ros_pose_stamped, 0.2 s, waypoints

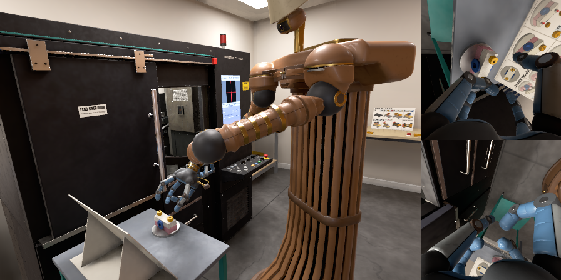R 450 -430 948, 37 -7 -93, -15 98 -14, 14, tips 0 0 179, 35 0 132, 0 34 132, -34 0 132. L 638 -54 982, 60 29 -75, -22 96 19, 129, tips 0 77 179, -9 0 150, 0 -72 180, -73 0 179. Base. Camera 665 937 1492, -22 -95 -22, -97 23 -5
right_pose: {position: {x: 0.4501, y: -0.4297, z: 0.9477}, orientation: {x: -0.084, y: 0.978, z: -0.053, w: 0.183}}
right_gripper: {position: 0.0145}
right_thumb: {thumb_x: 0.0000, thumb_y: -0.0001, thumb_z: 0.1786}
right_index: {index_x: 0.0346, index_y: 0.0003, index_z: 0.1321}
right_middle: {middle_x: 0.0001, middle_y: 0.0340, middle_z: 0.1320}
right_ring: {ring_x: -0.0339, ring_y: 0.0001, ring_z: 0.1323}
left_pose: {position: {x: 0.6378, y: -0.0544, z: 0.9818}, orientation: {x: -0.075, y: 0.931, z: 0.127, w: 0.333}}
left_gripper: {position: 0.1289}
left_thumb: {thumb_x: 0.0000, thumb_y: 0.0768, thumb_z: 0.1791}
left_index: {index_x: -0.0095, index_y: -0.0001, index_z: 0.1500}
left_middle: {middle_x: 0.0000, middle_y: -0.0717, middle_z: 0.1797}
left_ring: {ring_x: -0.0731, ring_y: 0.0002, ring_z: 0.1793}
base: {forward: 0.0000, left: 0.0000, turn_left: 0.000}

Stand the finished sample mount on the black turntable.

right_pose: {position: {x: 0.4502, y: -0.4298, z: 0.9475}, orientation: {x: -0.084, y: 0.978, z: -0.053, w: 0.183}}
right_gripper: {position: 0.0142}
right_thumb: {thumb_x: 0.0000, thumb_y: 0.0003, thumb_z: 0.1789}
right_index: {index_x: 0.0347, index_y: 0.0003, index_z: 0.1320}
right_middle: {middle_x: 0.0001, middle_y: 0.0342, middle_z: 0.1324}
right_ring: {ring_x: -0.0339, ring_y: 0.0002, ring_z: 0.1327}
left_pose: {position: {x: 0.6357, y: -0.0660, z: 0.9743}, orientation: {x: -0.147, y: 0.893, z: 0.139, w: 0.402}}
left_gripper: {position: 0.1342}
left_thumb: {thumb_x: 0.0000, thumb_y: 0.0770, thumb_z: 0.1791}
left_index: {index_x: -0.0145, index_y: -0.0001, index_z: 0.1440}
left_middle: {middle_x: 0.0000, middle_y: -0.0762, middle_z: 0.1789}
left_ring: {ring_x: -0.0769, ring_y: 0.0002, ring_z: 0.1786}
